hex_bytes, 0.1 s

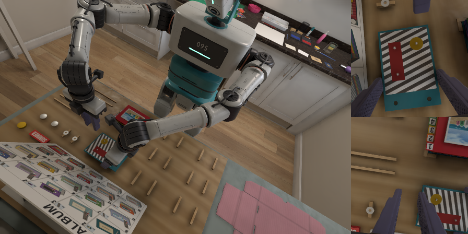R -190 607 367, 1 100 1, 88 0 -47, 30. L -91 650 273, -30 94 16, 48 0 88, 99. Camera 684, 18 78 59, 97 -23 0

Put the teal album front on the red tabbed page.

721780824800800800C3F82480778F8008008004DA
